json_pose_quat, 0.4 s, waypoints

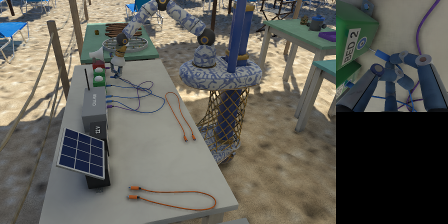R 632 -83 38, 27 0 -96, -96 2 -27, 13, tips 0 29 102, 8 0 137, -7 0 137. Base. Camera 649 1441 735, -20 -82 -54, -97 23 1
{"arm": {"position": [0.632, -0.083, 0.038], "rotation": [0.094, -0.694, 0.708, -0.095], "gripper": 0.013, "thumb": [0.000, 0.029, 0.102], "index": [0.008, 0.000, 0.137], "middle": [-0.007, 0.000, 0.137]}, "base": [0.000, 0.000, 0.000]}

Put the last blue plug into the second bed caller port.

{"arm": {"position": [0.646, -0.082, 0.037], "rotation": [0.090, -0.694, 0.708, -0.095], "thumb": [0.000, 0.028, 0.101], "index": [-0.007, -0.002, 0.128], "middle": [0.007, -0.003, 0.128]}}
